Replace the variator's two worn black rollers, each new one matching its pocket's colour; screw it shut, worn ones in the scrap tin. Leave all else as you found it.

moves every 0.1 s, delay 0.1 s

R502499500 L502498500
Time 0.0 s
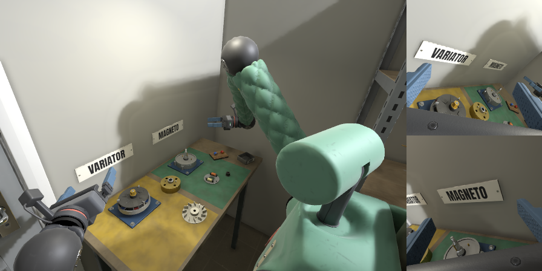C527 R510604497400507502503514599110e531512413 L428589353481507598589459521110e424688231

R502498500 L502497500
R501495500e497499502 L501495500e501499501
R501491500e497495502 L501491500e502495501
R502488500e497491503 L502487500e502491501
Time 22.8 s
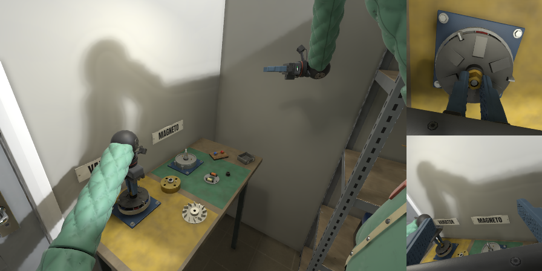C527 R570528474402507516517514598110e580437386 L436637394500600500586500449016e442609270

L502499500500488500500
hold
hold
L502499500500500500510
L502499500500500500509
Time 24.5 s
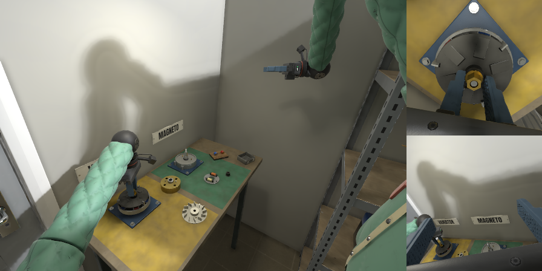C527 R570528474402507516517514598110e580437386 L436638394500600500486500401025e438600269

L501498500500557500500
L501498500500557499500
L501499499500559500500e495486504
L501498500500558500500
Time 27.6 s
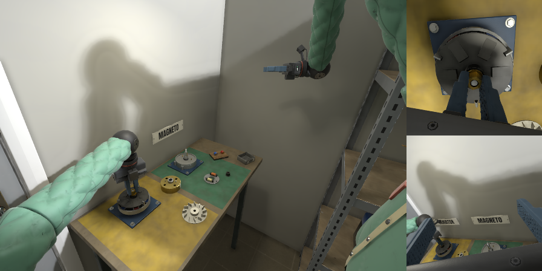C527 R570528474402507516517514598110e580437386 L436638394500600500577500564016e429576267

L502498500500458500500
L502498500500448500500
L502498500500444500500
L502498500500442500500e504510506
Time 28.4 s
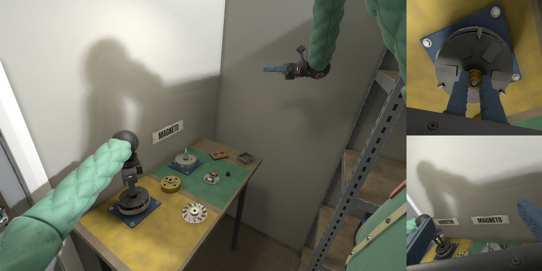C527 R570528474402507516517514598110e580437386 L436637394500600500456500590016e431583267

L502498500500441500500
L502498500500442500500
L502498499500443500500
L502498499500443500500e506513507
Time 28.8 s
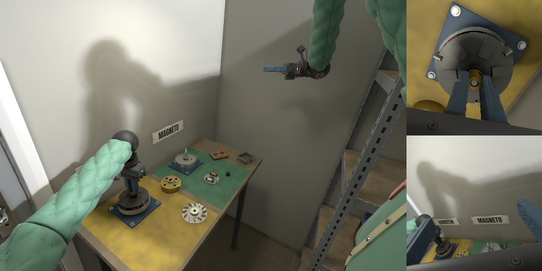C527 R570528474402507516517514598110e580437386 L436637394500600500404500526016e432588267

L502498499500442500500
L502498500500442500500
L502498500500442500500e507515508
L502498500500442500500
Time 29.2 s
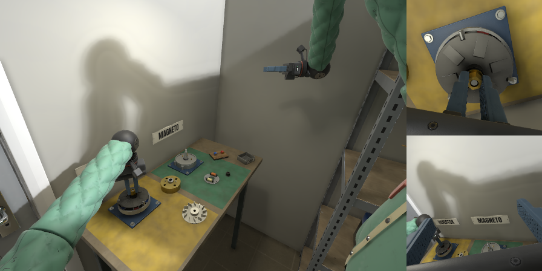C527 R570528474402507516517514598110e580437386 L436637394500600500415500447016e435593267

L502498500500442500500
L502498500500442500500e508516508
L502498500500442500500
L502498500500442500500
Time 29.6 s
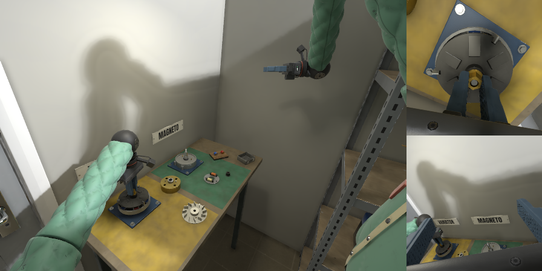C527 R570528474402507516517514598110e580437386 L436637394500600500492500400016e438600269

L502498500500441500500e510518509
L502498500500442500500
L502498500500445500500
L502498500500449500500e511518509
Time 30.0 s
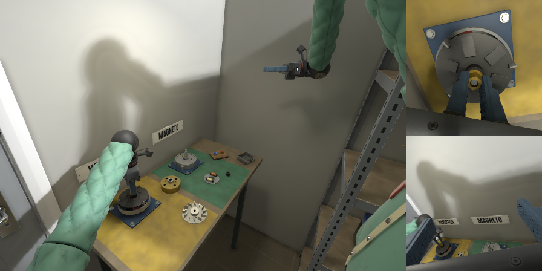C527 R570528474402507516517514598110e580437386 L436637394500600500561500420016e441606270

L502498500500460500500
L502498500500479500500
L502498500500494500500
hold
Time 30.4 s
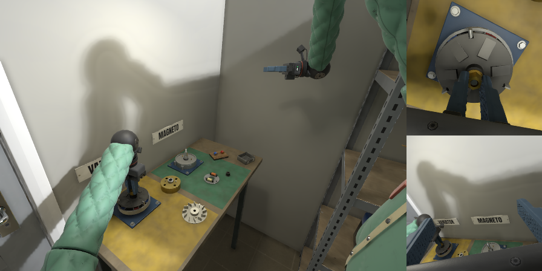C527 R570528474402507516517514598110e580437386 L436637394500600500593500464016e444611271

hold
L502498500500500500510
L502498500500500500509
hold
hold
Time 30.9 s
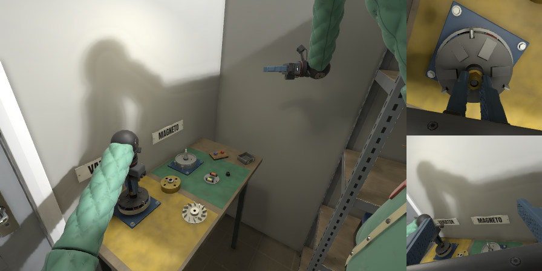C527 R570528474402507516517514598110e580437386 L436637394500600500594500465020e444611271

L501499500500509500500
L501499500500526500500
L501498500500542500500e491484501
L501498499500552500500
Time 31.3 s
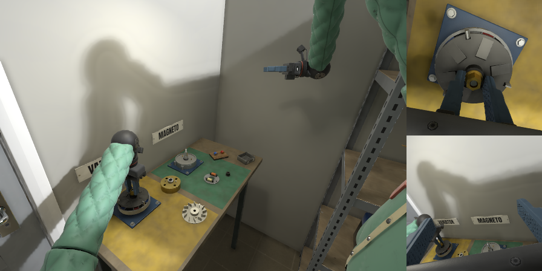C527 R571528474402507516517514598110e580437386 L436637394500600500587500451025e443610271

L501498499500555500500
L502498500500558500500
L501498500500559500500e492483502
L501498499500559499500
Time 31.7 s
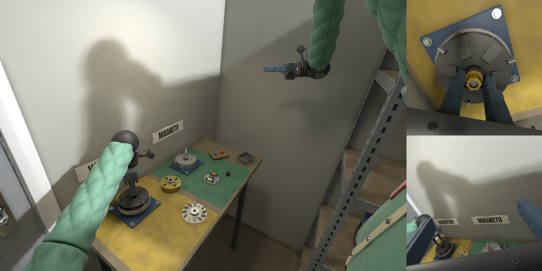C527 R570528474402507516517514598110e580437386 L436637394500600500528500404025e439603269

L501498500500558499500
L501498500500558500500
L501498500500559500500e494484504
L502498500500559500500
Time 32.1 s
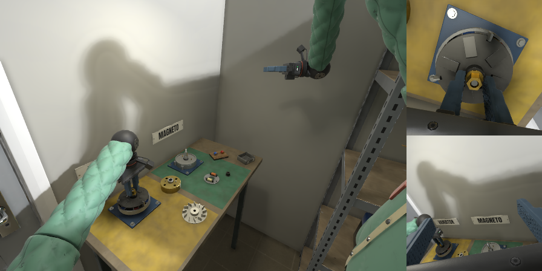C527 R570528474402507516517514598110e580437386 L436637394500600500448500415025e436596268

L501498500500559500500
L502498500500557500500
L501498500500557500500e497489505
L502498500500558500500
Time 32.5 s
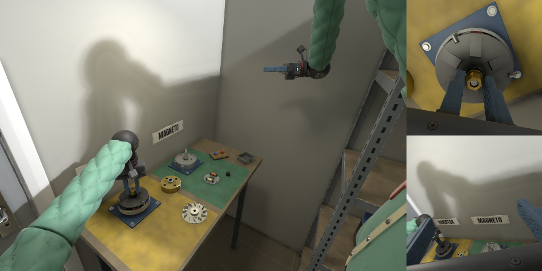C527 R570528474402507516517514598110e580437386 L436637394500600500402500482025e433590268

L501498499500557500500
L501498499500558500500e497489505
L501498500500558500500
L502497500500559500500
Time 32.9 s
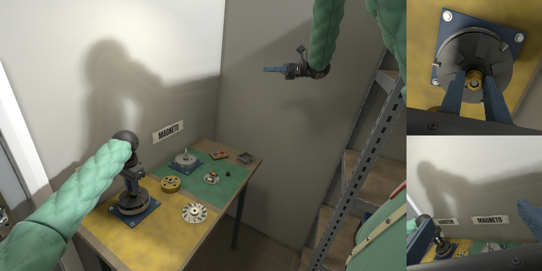C527 R570528474402507516517514598110e580437386 L436638394500600500420500560025e432585267

L502498500500557500500
L502499500500557500500e498491506
L501498500500557500500
L501498500500557500500
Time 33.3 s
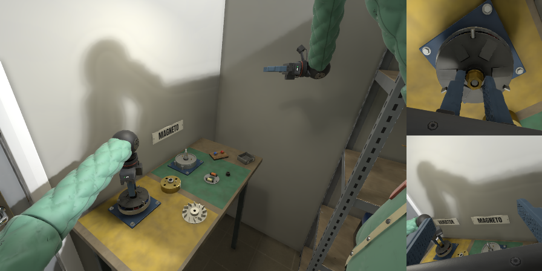C527 R570528474402507516517514598110e580437386 L436637394500600500492500600025e430581267

L501498500501556500500
L502498500500551500500
L502498500500540500500e499493505
L502498500500521500500
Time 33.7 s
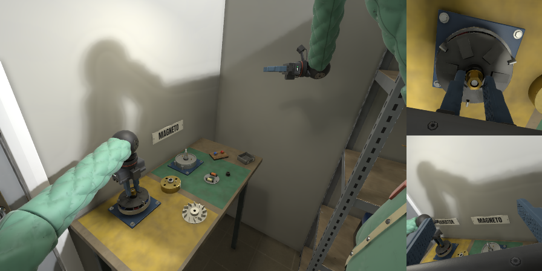C527 R570528474402507516517514598110e580437386 L436637394500600500565500576025e429577267

hold
hold
hold
L501498500500500500475
hold
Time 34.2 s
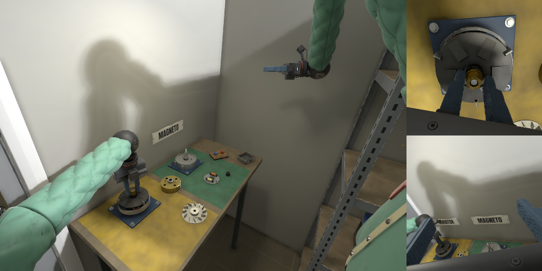C527 R570528474402507516517514598110e580437386 L436637394500600500577500563025e429575267

hold
hold
L502498500500491500500
L501498500500474500500
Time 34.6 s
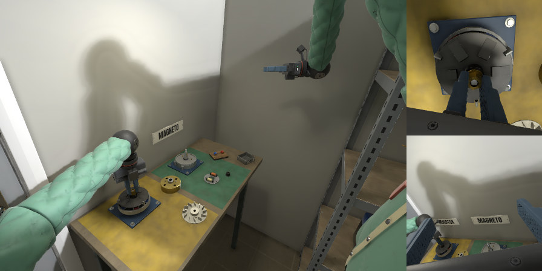C527 R570528474402507516517514598110e580437386 L436637394500600500577500564016e429575267

L501498500500458500500
L501498500500448500500
L501498500500443500500
L501498500500442500500e504511507
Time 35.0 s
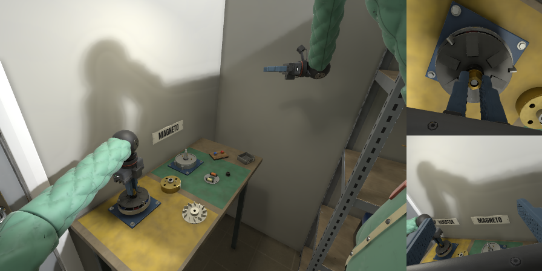C527 R570528474402507516517514598110e580437386 L436637394500600500525500597016e430579267

L501498500500443500500
L501498500500443500500
L501498500500442500500e504511507
L501498500500442500500
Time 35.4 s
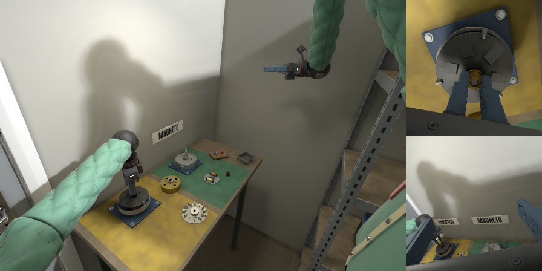C527 R570528474402507516517514598110e580437386 L436637394500600500447500585016e431583267

L502498500500441500500
L502498500500443500500
L502498499500442500500e505512507
L502498499500442500500
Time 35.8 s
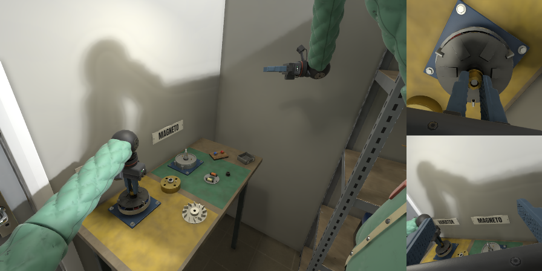C527 R570528474402507516517514598110e580437386 L436637394500600500401500517016e432587267

L502498499499442500500
L502498499500442500500
L502498499500442500500e506514507
L502498500500443500500
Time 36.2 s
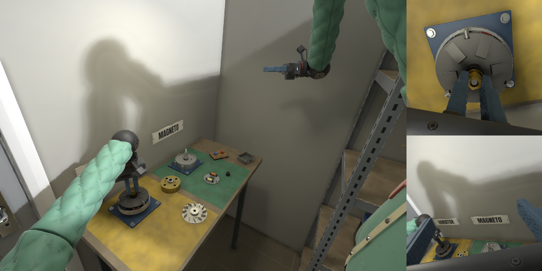C527 R570528475402507516517514598110e580437386 L436637394500600500421500438016e434593267

L502498500500443500500
L502498500500442500500
L502498500500442500500e508515508
L502498500500443500500
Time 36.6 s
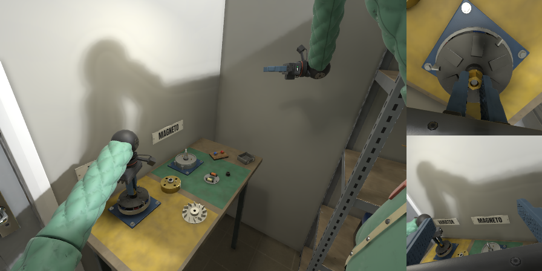C527 R570528474402507516517514598110e580437386 L436637394500600500492500400016e437599268

L502498500500442500500
L502498500500441500500
L502498500500444500500e510517509
L502498500500449500500
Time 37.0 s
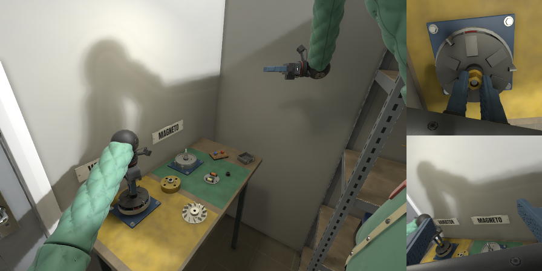C527 R570528474402507516517514598110e580437386 L436637394500600500575500434016e441607270

L502498500500461500500
L502498500500480500500
hold
hold
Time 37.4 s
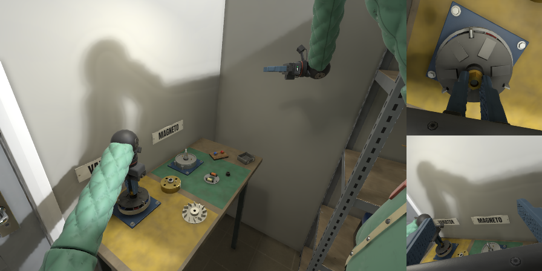C527 R570528474402507516517514598110e580437386 L436637394500600500594500465016e443611271

L502498500500500500510
L502498500500500500509
hold
hold
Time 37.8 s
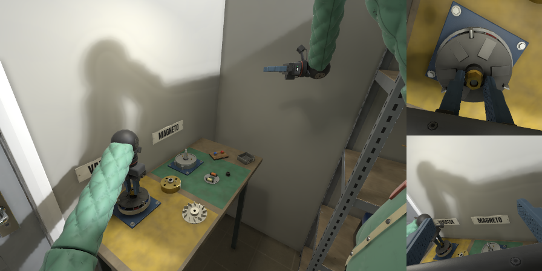C527 R570528474402507516517514598110e580437386 L436637394500600500594500465026e443611271

L501499500500502500500
L501499500500517500500
L501498500500535500500
L501498499500548500500e491483501
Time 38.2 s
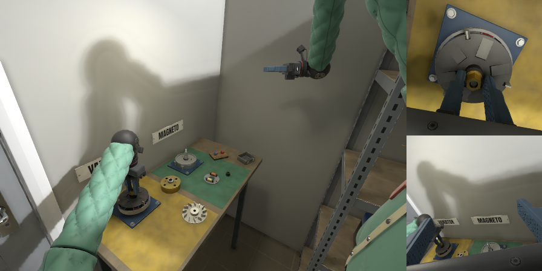C527 R570528474402507516517514598110e580437386 L436637394500600500587500451025e443610271

L501498499500554500500
L501498500501557500500
L501498500500557499500e493484502
L501498499500558500500
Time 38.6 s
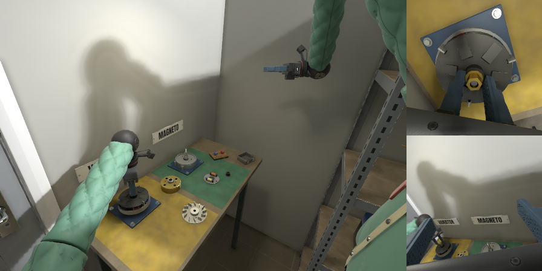C527 R570528474402507516517514598110e580437386 L436637394500600500527500404025e439603269

L502498500500557500500
L502498500500559500500e494485504
L501498500500557500500
L501497500500559500500
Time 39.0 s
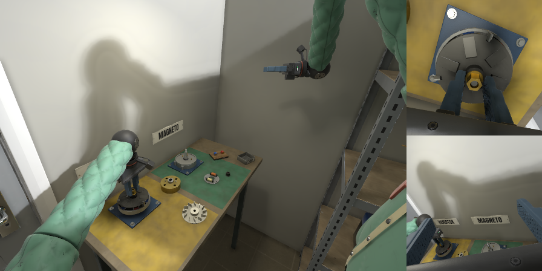C527 R570528474402507516517514598110e580437386 L436637394500600500447500415025e436596268

L502498500500557500500
L501498500500557500500e496487505
L501499500500557500500
L501498500500559500500
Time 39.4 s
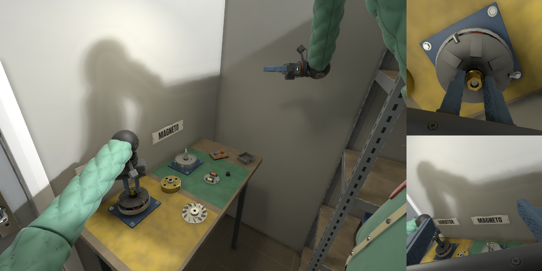C527 R570528474402507516517514598110e580437386 L436637394500600500402500482025e434590267

L502498499500558500500
L501497500500557500500e497489505
L501498500500557500500
L502498500500557500500
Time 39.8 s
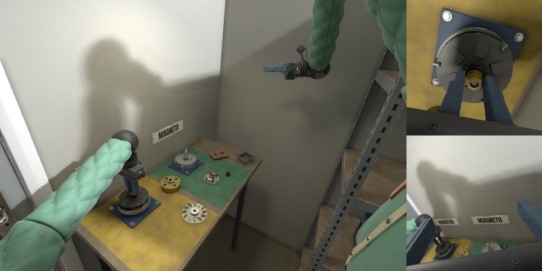C527 R570528474402507516517514598110e580437386 L436637394500600500421500561025e432585267

L502498500500558500500
L502498500500559500500e498491506
L501498500500557500500
L501498500500558500500
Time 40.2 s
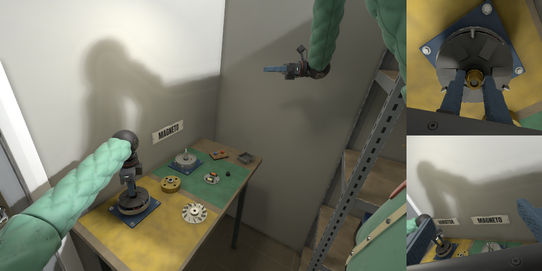C527 R570528474402507516517514598110e580437386 L436637394500600500492500600025e430581267

L501498500500557500500e499493507
L501498500501554500500
L502498500501547500500
L502499499500530500500
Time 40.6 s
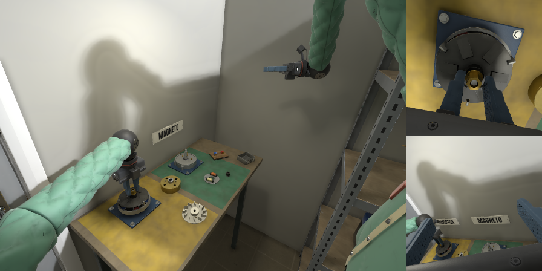C527 R570528474402507516517514598110e580437386 L436637394500600500564500577025e429577267

hold
L501498500500502500500
hold
L501498500500500500475
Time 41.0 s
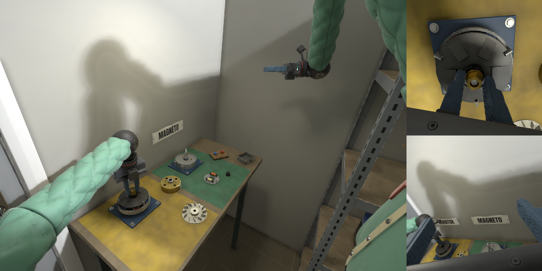C527 R570528474402507516517514598110e580437386 L436637394500600500578500563025e429576267

hold
hold
hold
L502498500500498500500
L502498500500483500500
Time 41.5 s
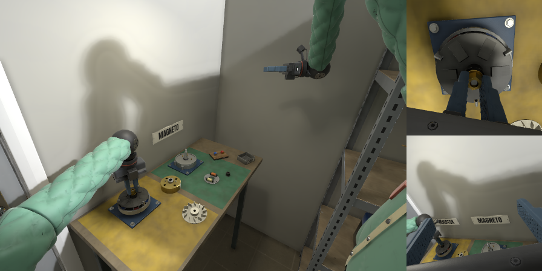C527 R570528474402507516517514598110e580437386 L436637394500600500578500563016e429576267

L502498500500466501500e502505506
L502498499500453500500
L502498499500446500500
L502498500500443500500e504511508
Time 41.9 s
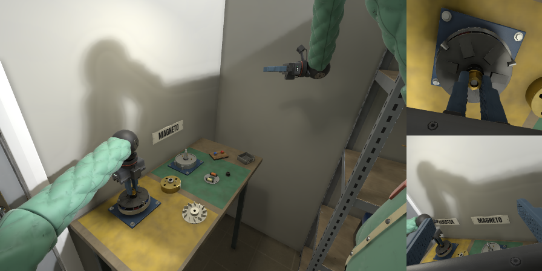C527 R570528474402507516517514598110e580437386 L436637394500600500545500589016e430578267

L502498500500443500500
L502498500500441500500
L502498500500442500500e504512507
L502498500500443500500
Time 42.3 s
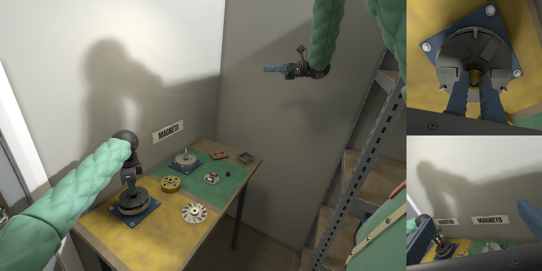C527 R570528474402507516517514598110e580437386 L436637394500600500464500593016e431582267

L502498500500443500500
L502498500500442500500
L502498500500442500500e505512507
L502498500500442499500
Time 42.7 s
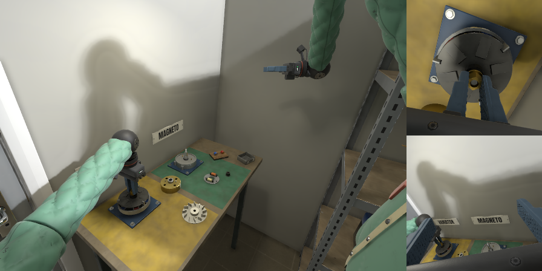C527 R570528474402507516517514598110e580437386 L436637394499600500407499537016e432586267

L502498500500442499500
L502498500500442500500e506514507
L501498500500443500500
L501498500500442500500
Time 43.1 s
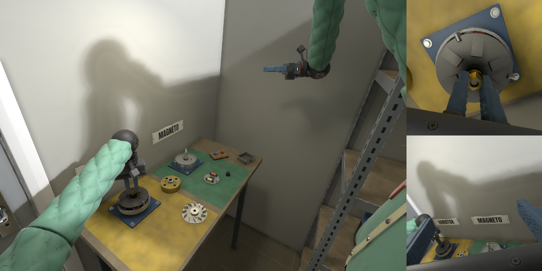C527 R570528474402507516517514598110e580437386 L436637394500600500410500456016e434591267

L501498500500443500500e507515507
L502498500500442500500
L502498500500441500500
L501498500500442500500e508516508
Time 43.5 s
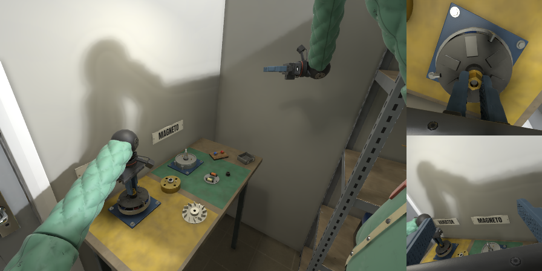C527 R570528474402507516517514598110e580437386 L436637394500600500472500404016e436597268

L501498500500441500500
L501498500500443500500
L501498500500443500500e510517509
L501498500500446500500
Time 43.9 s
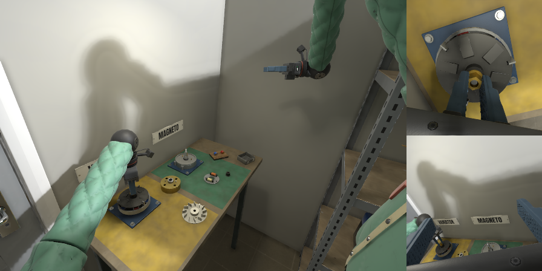C527 R571528474402507516517514598110e580437386 L436637394500600500552500415016e439604269

L502498500500452500500
L502498500500470500500
L502498500500488500500
hold
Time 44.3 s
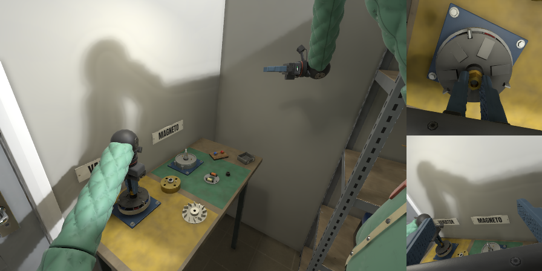C527 R570528474402507516517514598110e580437386 L436637394500600500593500463016e443610271

L501499500500500500500
L501499500500500500510
L501498500500500500509
hold
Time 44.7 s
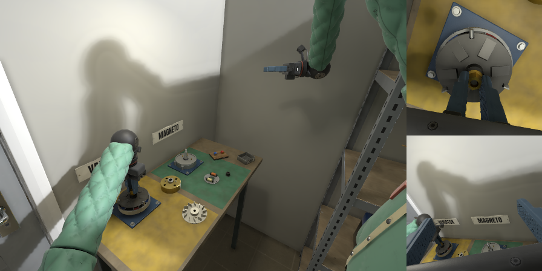C527 R571528474402507516517514598110e580437386 L436637394500600500594500465026e443610271

hold
L502499499500502500500
L502499499500516500500
L502498499500534500500e493487502
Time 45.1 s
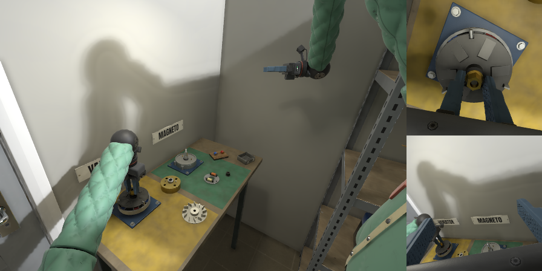C527 R570528474402507516517514598110e580437386 L436637394501600500591500458025e443609270

L501497500500548500500
L501498500500555500500
L501499500500557500500
L501498500501557500500e492482502
